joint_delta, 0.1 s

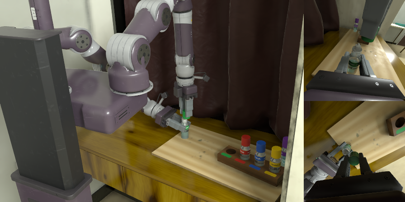R joints 5 60 -8 124 -11 6 -140, 391 -225 147, -4 -2 -100, -56 -83 3, 29. L joints -26 97 31 25 -80 -68 -152, 414 -209 66, -11 -96 -26, -99 12 0, 33. Torso joints 828. Base. Camera -734 -704 770, 79 44 -42, 46 -88 -6

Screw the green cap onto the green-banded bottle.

R475502492479584510301495 L500500500500500501501497 B500500500
